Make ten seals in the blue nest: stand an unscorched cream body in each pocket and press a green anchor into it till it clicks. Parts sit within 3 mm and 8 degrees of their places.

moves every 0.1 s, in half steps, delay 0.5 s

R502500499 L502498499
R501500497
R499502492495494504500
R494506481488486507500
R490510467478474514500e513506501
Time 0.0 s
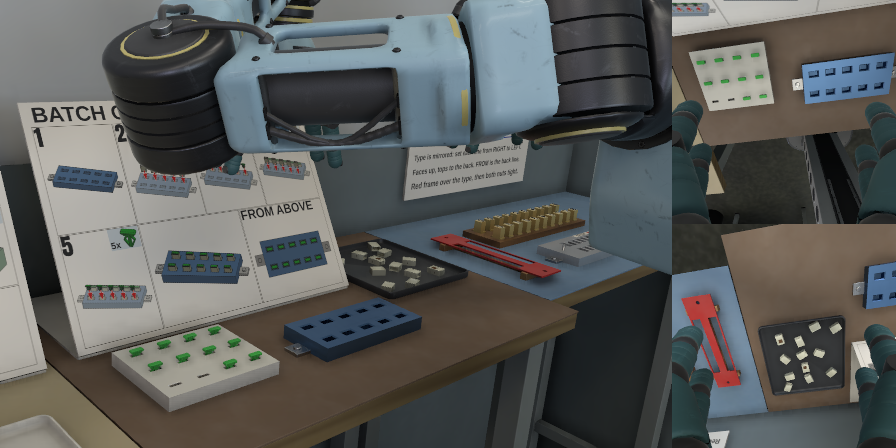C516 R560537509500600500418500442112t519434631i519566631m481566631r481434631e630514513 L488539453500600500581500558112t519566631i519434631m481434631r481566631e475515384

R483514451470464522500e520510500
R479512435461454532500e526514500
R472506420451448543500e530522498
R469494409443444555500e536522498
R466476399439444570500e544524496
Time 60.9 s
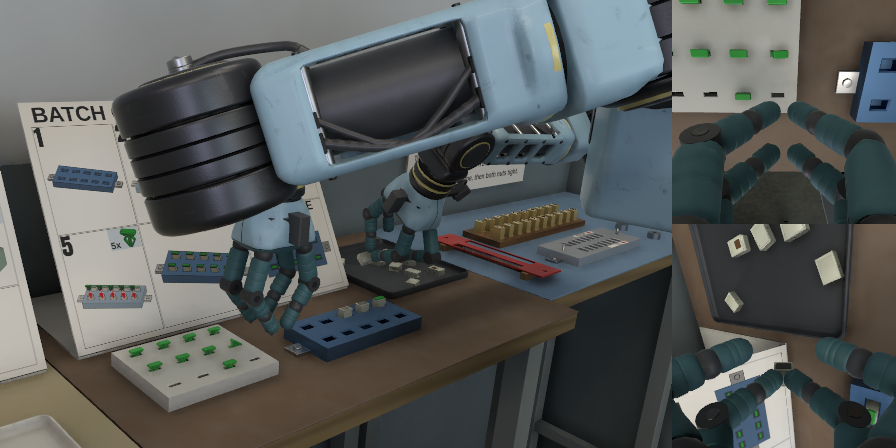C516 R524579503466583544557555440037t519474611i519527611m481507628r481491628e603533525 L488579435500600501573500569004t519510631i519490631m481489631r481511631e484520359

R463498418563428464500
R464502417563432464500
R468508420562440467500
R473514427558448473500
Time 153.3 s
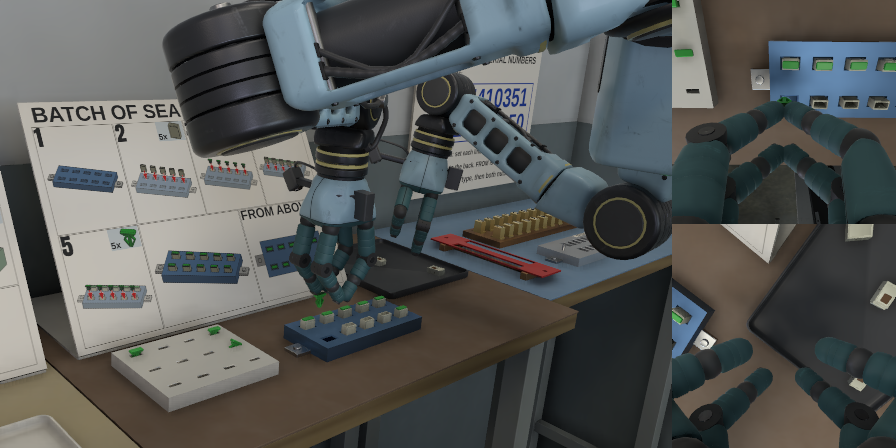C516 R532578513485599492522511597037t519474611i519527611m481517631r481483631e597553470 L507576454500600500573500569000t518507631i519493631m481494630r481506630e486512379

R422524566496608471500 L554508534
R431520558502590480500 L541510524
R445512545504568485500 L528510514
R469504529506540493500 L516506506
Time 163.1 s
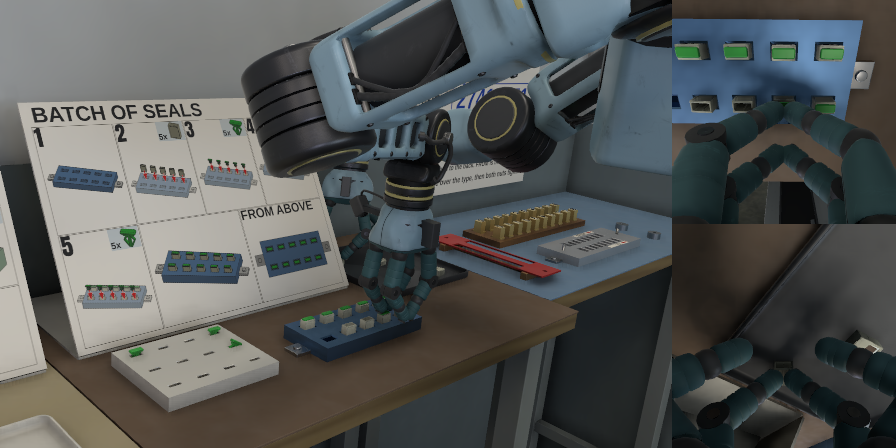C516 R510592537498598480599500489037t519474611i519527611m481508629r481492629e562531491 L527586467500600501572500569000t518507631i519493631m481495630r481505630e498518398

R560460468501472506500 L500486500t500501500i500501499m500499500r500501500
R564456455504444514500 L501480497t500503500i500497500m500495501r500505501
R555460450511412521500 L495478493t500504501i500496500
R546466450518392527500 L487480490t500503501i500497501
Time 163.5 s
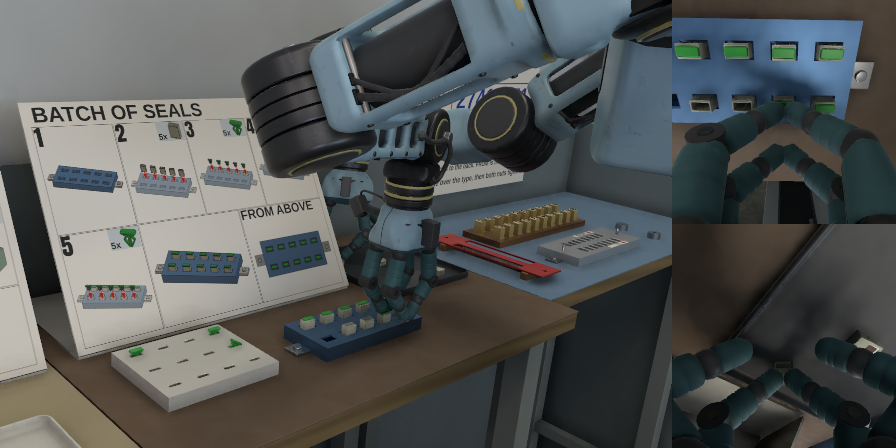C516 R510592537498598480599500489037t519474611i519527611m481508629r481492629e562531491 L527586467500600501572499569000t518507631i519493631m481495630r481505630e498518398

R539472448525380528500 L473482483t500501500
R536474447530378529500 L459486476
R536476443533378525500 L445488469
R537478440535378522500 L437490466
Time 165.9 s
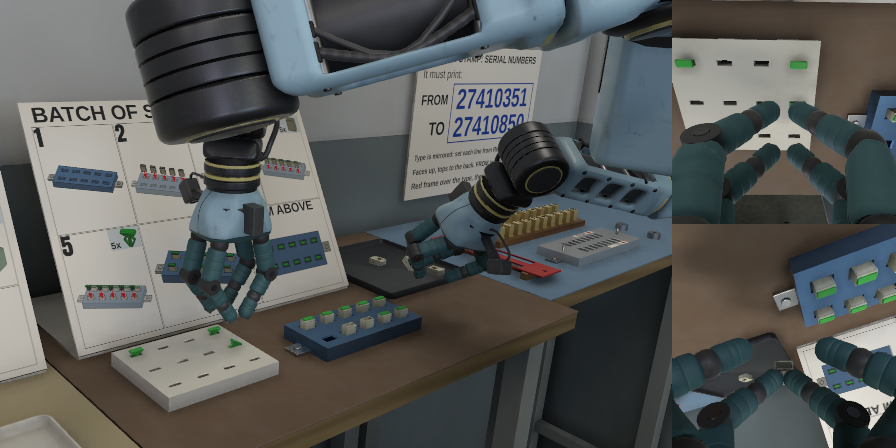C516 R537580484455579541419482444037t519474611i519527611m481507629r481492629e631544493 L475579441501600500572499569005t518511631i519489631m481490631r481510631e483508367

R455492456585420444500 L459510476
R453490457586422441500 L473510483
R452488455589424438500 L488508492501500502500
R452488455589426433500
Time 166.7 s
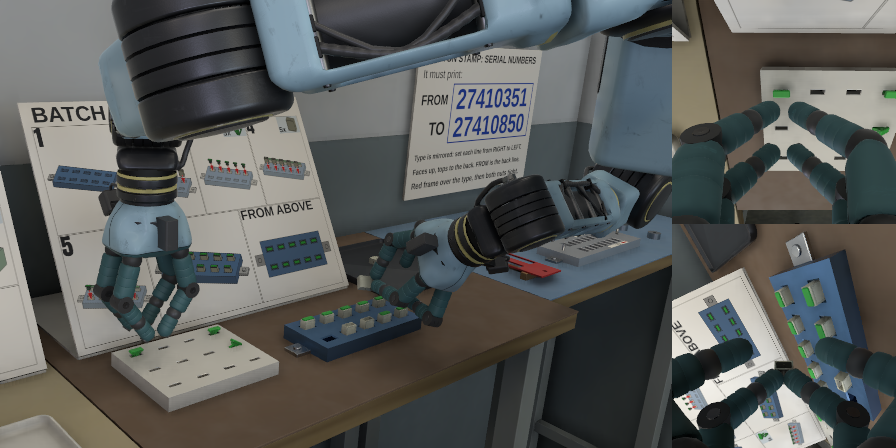C516 R522579468444558559525580445037t519474611i519527611m481507629r481492629e602548495 L457582431501600499573500569005t518511631i519489631m481490631r481510631e483507363

R464504461577430417500
R469510463576432417500
R477514473563442429500
R486514482547456447500
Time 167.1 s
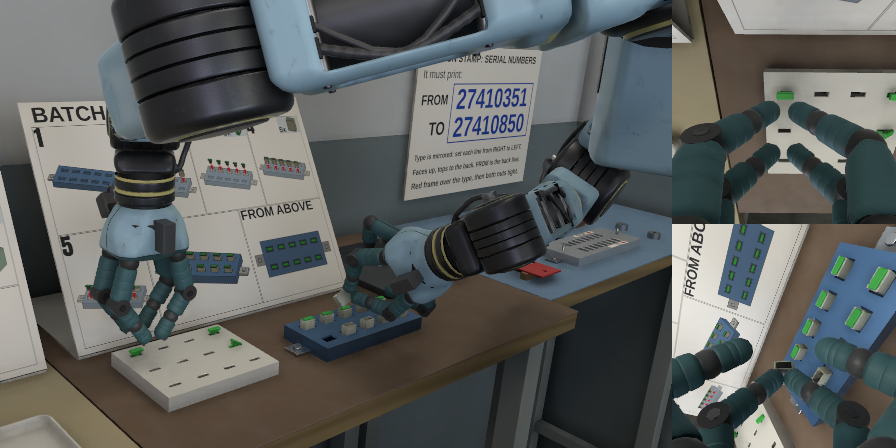C516 R515578462442552562566575499037t519474611i519527611m481507629r481492629e589546493 L456582431500600500573500569005t518511631i519489631m481490631r481510631e483507362

R493510490528472468500
hold
hold
hold
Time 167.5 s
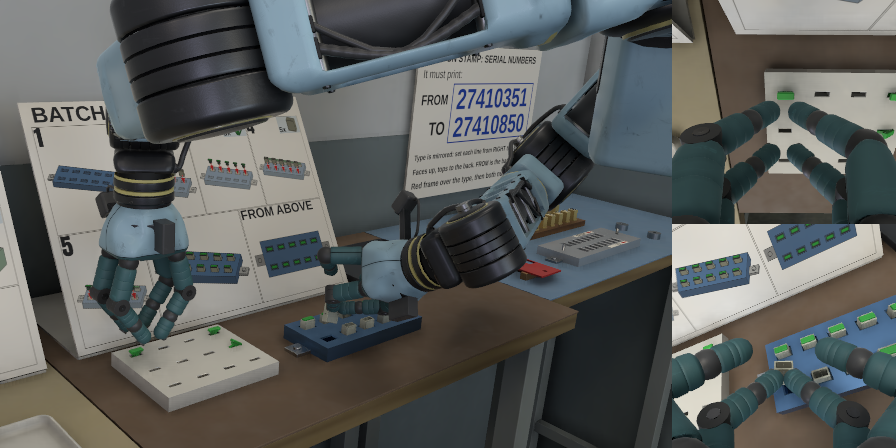C516 R508579455442552563580525554037t519474611i519527611m481507629r481492629e575542489 L456582431500600500573500569005t518511631i519489631m481490631r481510631e483507362

hold
hold
hold
R503500503 L503498503
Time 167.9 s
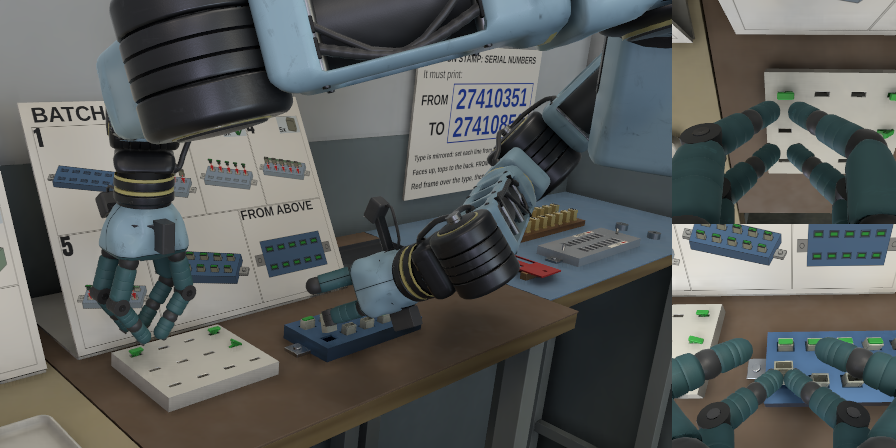C516 R506580453441552562573500569037t519474611i519527611m481508629r481492629e569539488 L456582431500600500573500569005t518511631i519489631m481490631r481510631e483507362

L504498505
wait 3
R505504502497500497500 L504510498500498500500
R507508501496500495500 L503522497
R504512505 L503528497501498502500
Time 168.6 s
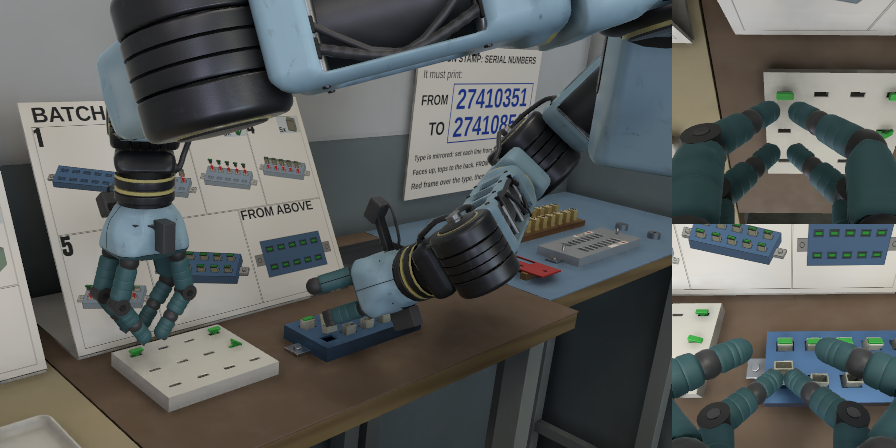C516 R506581453441552562573500569037t519474611i519527611m481508629r481492629e570539488 L456582431500600500573500569005t518511631i519489631m481490631r481510631e483507363

R500512504 L502524499
R500510504503500503500 L504518500
R503508501508500509500 L504512500
R507508497519500518500 L502506499
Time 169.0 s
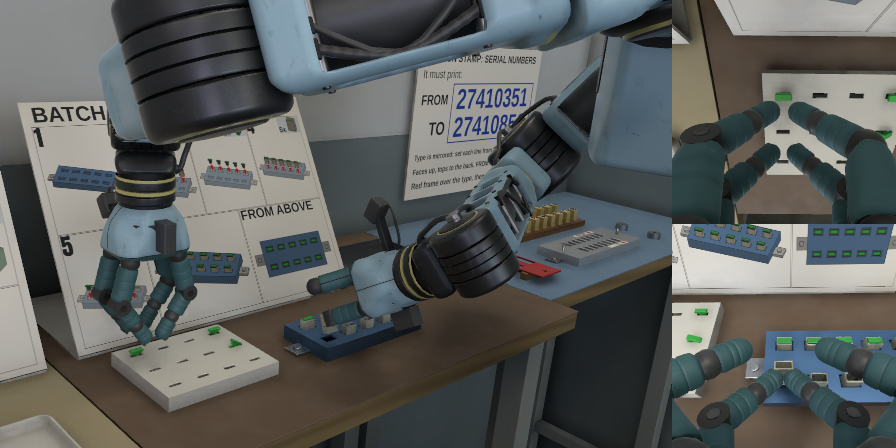C516 R507581454442554561573500569037t519474611i519527611m481508629r481492629e570539488 L457584431501600500572500569005t518511631i519489631m481490631r481510631e483507363

R512510493526500526500 L502502499
R513510490532500530500
R513510490530500530500
R511510491525500524500
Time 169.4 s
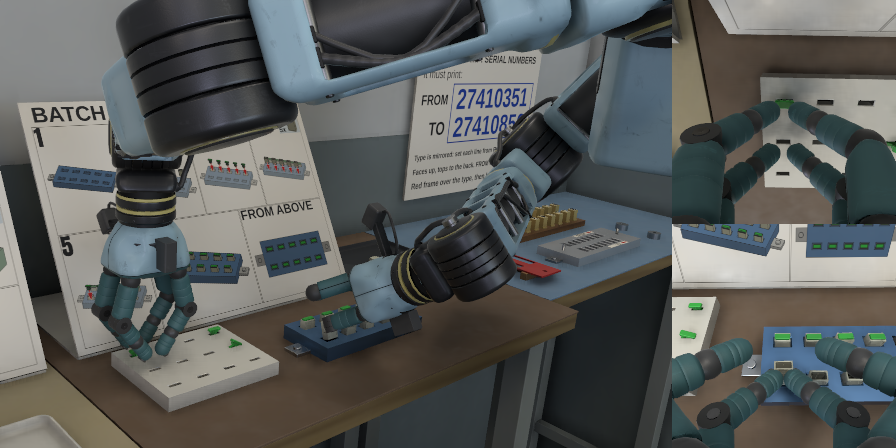C516 R507583454441552562573500569037t519474611i519527611m481507629r481491629e570539488 L457587431500600500572500569005t518511631i519489631m481490631r481510631e484509363

R508508494516500517500
hold
R504502498503500503500
hold
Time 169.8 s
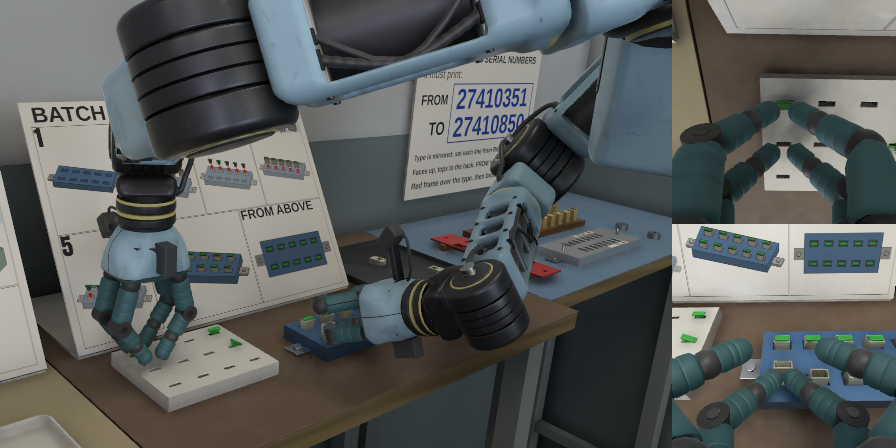C516 R508584453436534568573500569037t519474611i519527611m481507629r481491629e570541484 L457588431500600500572500569005t518511631i519489631m481490631r481510631e484509363

hold
R503498501
hold
Rm500502500r500498500
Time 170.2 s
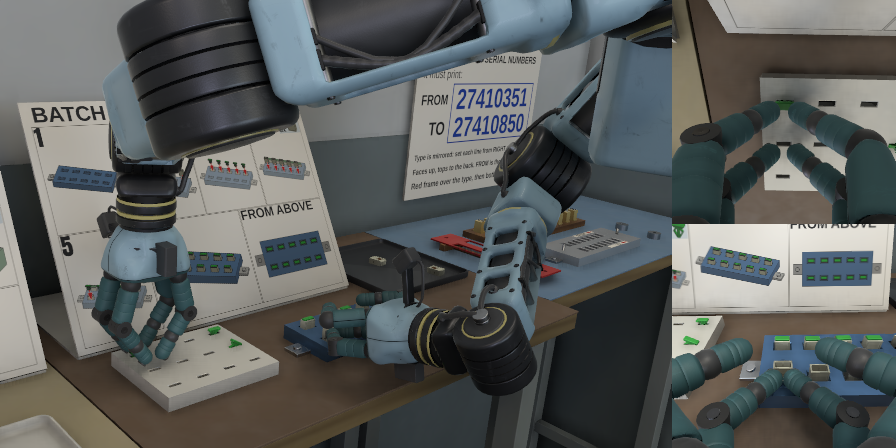C516 R509585452433521571573500568037t519474611i519527611m481507629r481491629e570542478 L457588431500600500572500569005t518511631i519489631m481490631r481510631e484509363

hold
hold
Rm500502500r500498500
Rm500503501r500496501
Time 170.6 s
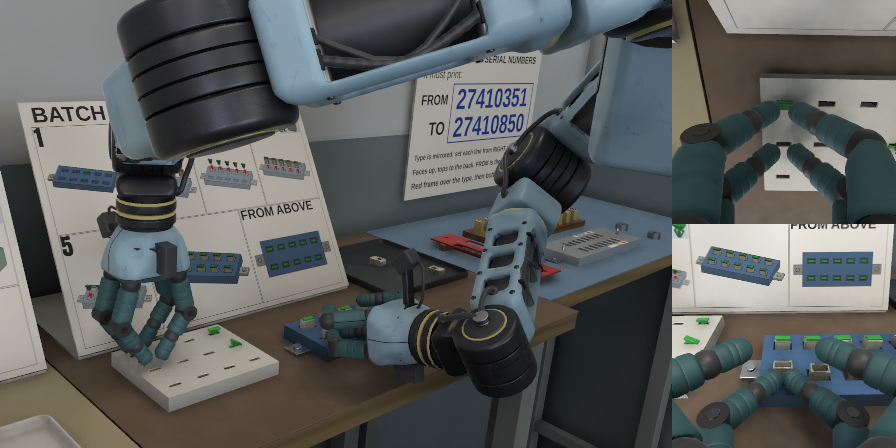C516 R509585452433521571573500568037t519474611i519527611m481507629r481491629e570542478 L457588431500600500572500569005t518511631i519489631m481490631r481510631e484509363

Rm500504501r500495501
Rm500505501
Rm500505501r500497501
Rm500505501
Rm500503501
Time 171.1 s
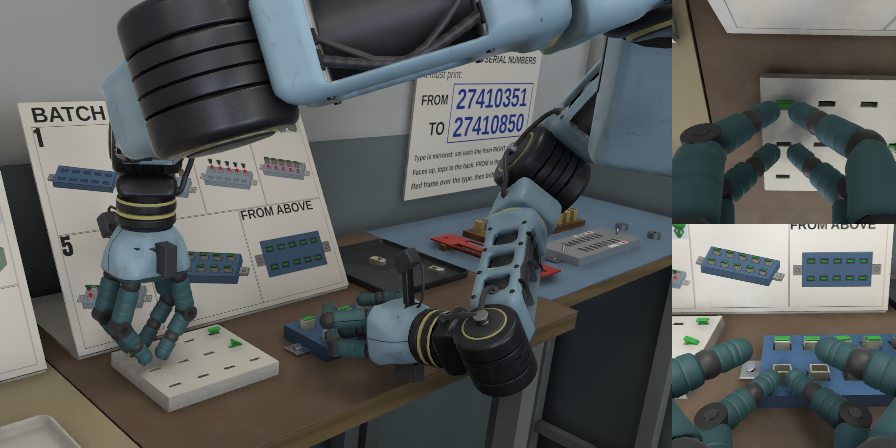C516 R509585452433521571573500568037t519474611i519527611m481509629r481489629e570542478 L457588431500600500572500569005t518511631i519489631m481490631r481510631e484509363

Rr500499501
hold
hold
R504492505 Lt500496500i500506500m500505500r500495500
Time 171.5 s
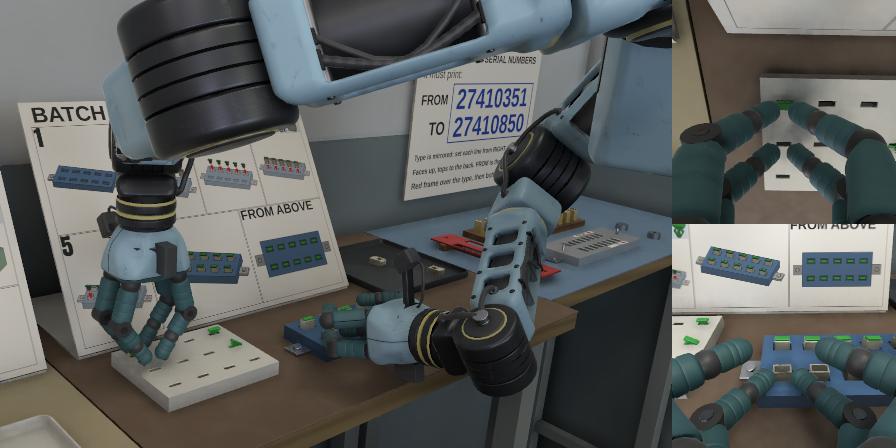C516 R509585452433521571573500568037t519474611i519527611m481514630r481485630e570542478 L457588431500600500572500569005t518511631i519489631m481490631r481510631e484509363

R508484509
R517476519497502497500 Lt500496500r500495500
R528472529493506494500e521502543 Lt500499499i500503498m500502499r500498499
R536470543490508491500e542510552 Lt500497498i500507496m500506497r500494497
R544470551488510492500e559516555 Lt500493496i500512493m500511494r500489494
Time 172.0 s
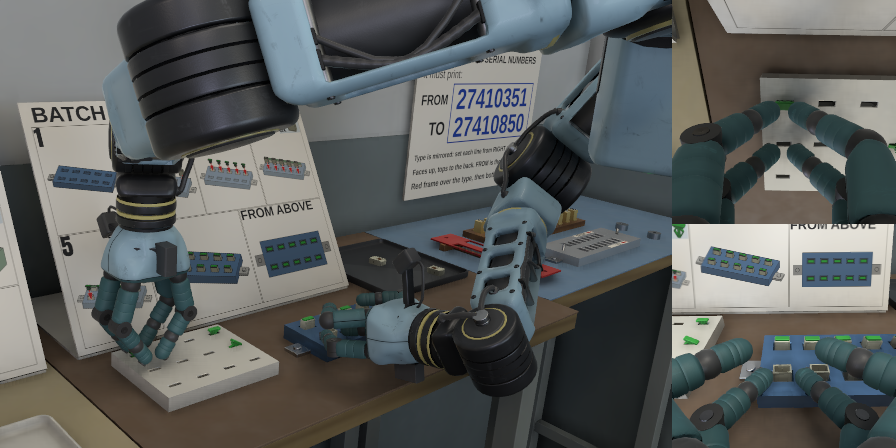C516 R509585452433521571573500568037t519474611i519527611m481517631r481483631e570542478 L457588431500600500572500569005t518511631i519490631m481490631r481510631e484509363

R546474556488510492500e564514553 Li500513494m500512494r500488494
R549476557491510493500e565510550 L503498501
R549480557491510493500e563504549 L503494501
R550482557491510493500e559500546 L503488501
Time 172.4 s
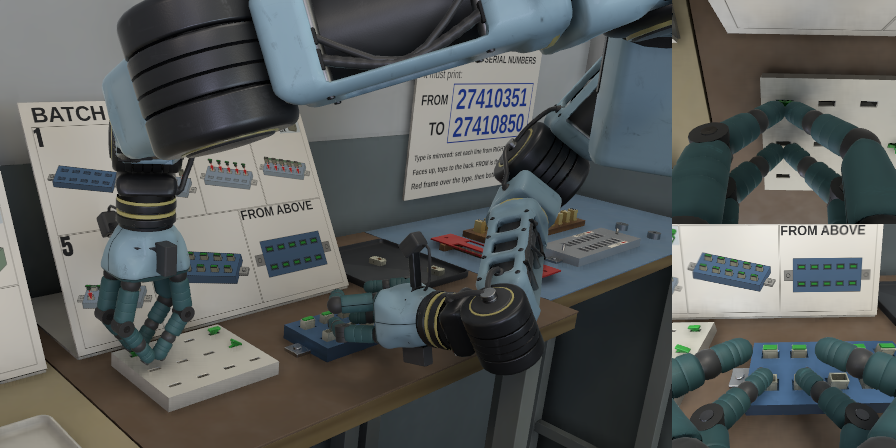C516 R512582455435525572574500567037t519474611i519527611m481517631r481483631e571541482 L457588431500600500572500569000t518508631i519493631m481493631r481507631e484509363

R550484557491510493500e557496547 L503480501
R551486559491510493500e555492546 L502476499
R551486559491510493500 L502476499
R551488559491510493500 L504478500
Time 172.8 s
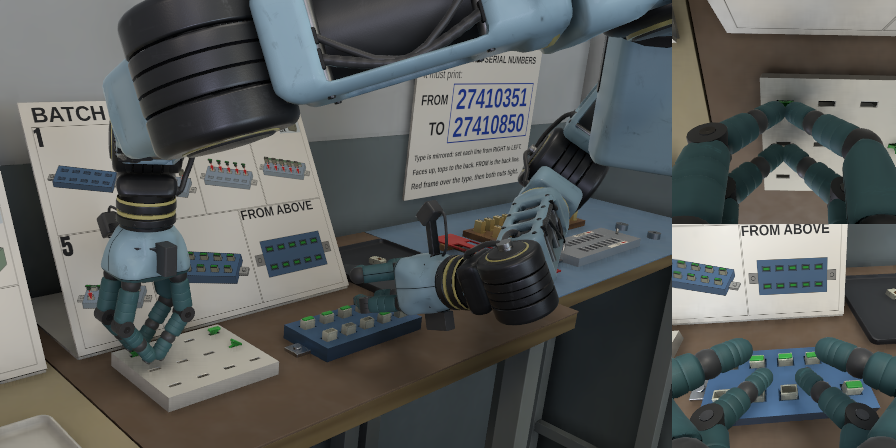C516 R519577464440534573577501563037t519474611i519527611m481517631r481483631e581544492 L457588431500600500572500569000t518508630i519493631m481494630r481506630e484509363

R550488557491510493500 L519474509
R550490557491510493500 L540470518
R550490557491510493500 L573468534
R551492559491510493500 L603470547
